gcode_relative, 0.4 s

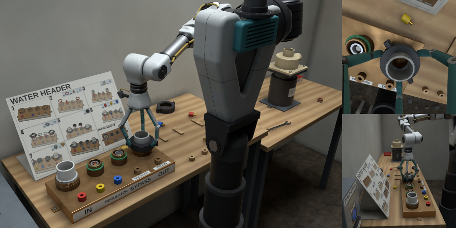R 374 40 92, -1 -1 -100, -19 -98 1, 84, tips 0 -46 199, 42 26 199, -42 25 199. Base. Camera -527 676 787, 67 -58 -47, -65 -76 1

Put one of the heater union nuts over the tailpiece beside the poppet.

G91 G1 X1.5 Y-0.4 Z-1.4 A0.3 B0.4 C-46.4 S69.0
M100 (thumb) 0.0 -0.9 0.0
M100 (index) 1.0 1.0 0.0
M100 (middle) -1.0 0.1 0.0
